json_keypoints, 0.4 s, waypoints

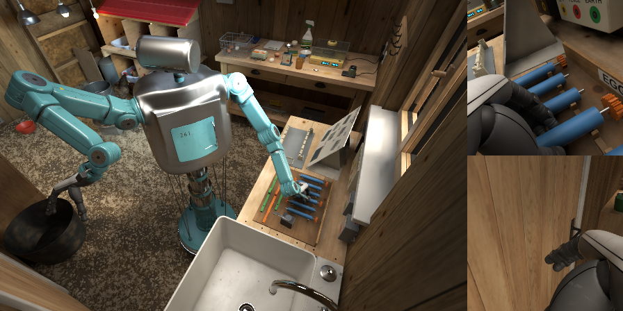R 352 -489 507, 50 -41 -76, -63 -78 0, 96, tips 15 -12 123, 21 106 124, 4 106 125. L 430 455 35, 26 23 -94, 59 -80 -4, 17, tips 15 -30 124, 24 -62 125, 6 -61 125. Base. Camera 919 -200 1139, -62 30 -72, 46 89 -2
{"right": {"points": [291.9, -440.0, 598.7, 388.5, -443.8, 507.0, 315.3, -533.8, 507.0], "thumb": [15.0, -12.0, 123.1], "index": [21.2, 105.6, 124.3], "middle": [4.0, 106.3, 125.3]}, "left": {"points": [398.8, 427.1, 147.4, 440.6, 440.3, 34.1, 418.8, 469.7, 35.5], "thumb": [14.9, -30.1, 123.9], "index": [23.9, -62.1, 125.1], "middle": [5.8, -61.3, 125.4]}, "base": [0.0, 0.0, 0.000]}

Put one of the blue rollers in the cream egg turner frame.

{"right": {"points": [291.6, -440.0, 598.8, 388.2, -443.8, 507.1, 315.1, -533.8, 507.1]}, "left": {"points": [345.5, 447.9, 202.4, 380.9, 467.5, 88.9, 367.9, 484.7, 89.8], "thumb": [15.9, -39.9, 121.4], "index": [23.0, -56.3, 123.2], "middle": [5.6, -56.2, 123.6]}}
